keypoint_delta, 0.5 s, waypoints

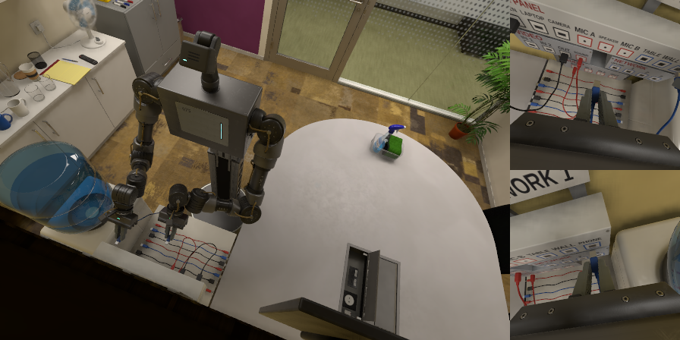R -458 1070 289, -21 79 -58, -94 0 33, 13. L -254 1064 294, -21 80 -56, -95 -3 31, 13. Base. Camera 2128, 9 85 52, 99 -11 0

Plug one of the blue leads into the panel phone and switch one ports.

R498502498487500504513500496 L499500500513500495488499503 B500500500
